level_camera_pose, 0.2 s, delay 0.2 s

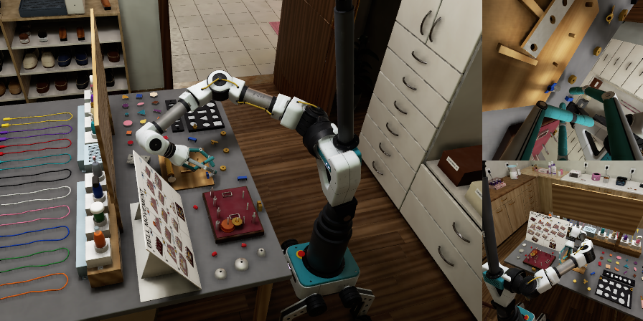R -52 1187 1250, 74 64 21, 62 -77 17, 52, tips 0 53 154, 19 11 199, -19 11 199. Base. Camera 1228, 4 67 74, 100 -6 0
R487797563574564521562423517052t500500500i500500500m500500500 B500500500

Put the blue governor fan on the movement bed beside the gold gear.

R487803563573565522562424519052
